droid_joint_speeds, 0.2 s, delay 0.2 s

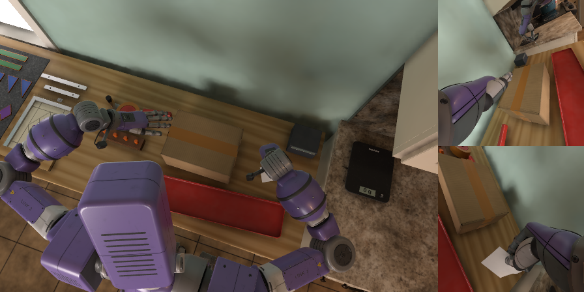R joints 85 55 -53 120 64 -96 22, 456 -217 245, -12 -31 -94, 86 44 -25, 0, tips 15 42 123, 21 54 125, 5 53 125, -13 51 120. L joints 89 80 -60 121 99 -62 -10, 420 236 274, 1 -4 -100, -64 76 -3, 28, tips 56 -103 74, 26 -140 102, 4 -153 102, -18 -145 97. Torso joints 477. Base. Camera 135 -131 1219, 33 10 -94, 32 -95 1

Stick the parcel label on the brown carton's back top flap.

[0.07, -0.27, 0.18, -0.43, 0.71, 0.00, -0.66, 1.00, 0.000, 0.000, 0.000, 0.000, 0.000, 0.000, 0.000, 0.000, 0.000, 0.000, 0.000, 0.000, -0.16, 0.03, -0.05, 0.00, 0.05, 0.18, -0.30, 0.71, 0.000, 0.000, 0.000, 0.000, 0.000, 0.000, 0.000, 0.000, 0.000, 0.000, 0.000, 0.000, 0.000, 0.000, 0.000, 0.00]
